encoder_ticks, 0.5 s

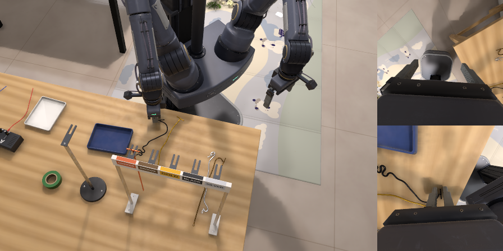R joints 23 -19 -24 141 -31 45 97, 170 -385 804, 0 0 -100, -83 55 0, 14. L joints -39 34 -3 84 -15 74 41, 445 -25 932, 0 0 -100, 0 -100 0, 110. Torso joints 381. Camera 766 -743 1871, -39 35 -85, 64 77 3
2304,1835,1774,3648,1698,2556,3152,14,1607,2434,2012,3000,1880,2894,2520,110,381

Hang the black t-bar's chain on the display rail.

2311,1864,1757,3659,1691,2512,3150,14,1607,2434,2012,3000,1880,2894,2520,110,381
